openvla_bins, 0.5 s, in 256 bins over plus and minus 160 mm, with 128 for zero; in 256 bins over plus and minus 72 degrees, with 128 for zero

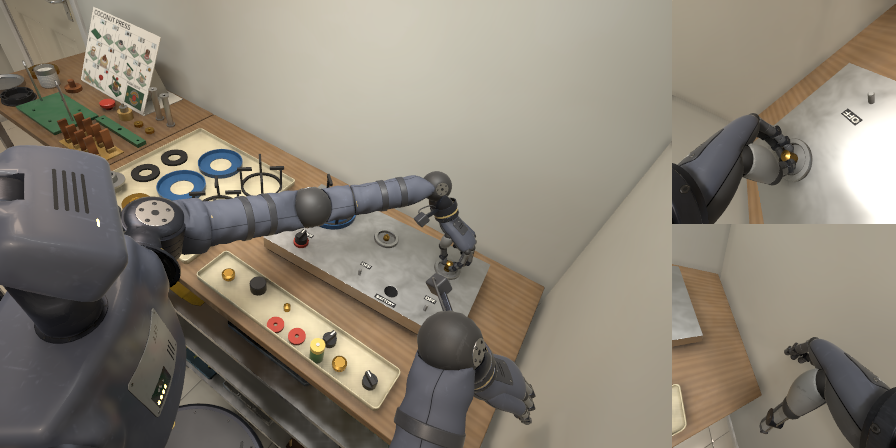R 216 265 611, -9 70 71, 99 2 11, 96, tips 15 -12 123, 21 106 124, 4 106 125, -13 107 122, -28 104 102. L 300 103 1046, -9 70 70, -80 -47 37, 8, tips 16 -35 124, 24 -58 126, 5 -58 125, -10 -43 56, -22 -42 51. Base. Camera 871, 9 -70 -71

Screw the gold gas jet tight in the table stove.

128 128 128 128 128 128 255 128 128 128 128 128 128 128 128 128 128 128 128 128 128 128 127 129 127 132 95 94 52 129 140 131 129 119 129 128 121 129 128 129 130 128 128 128 128 128 128
